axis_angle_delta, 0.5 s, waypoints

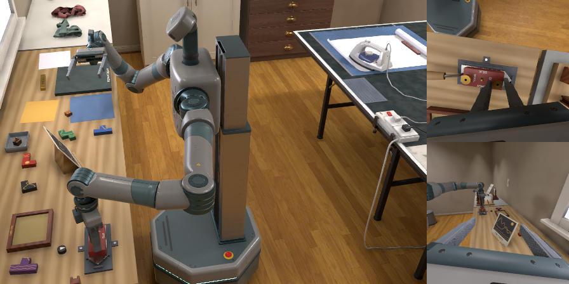R 490 -196 1082, 23 95 -23, 96 -26 -11, 128. L 458 581 869, -1 0 -100, -31 95 0, 35. Base. Camera 281 1664 2016, -15 -80 -58, -98 18 1

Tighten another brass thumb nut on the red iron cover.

right position: 0.0 0.0 0.0; rotation: 0.35 -0.94 -0.03 0.1
left position: -0.1 0.0 0.0; rotation: 0.00 0.00 1.00 73.0
base: 0.0 0.0 0.0
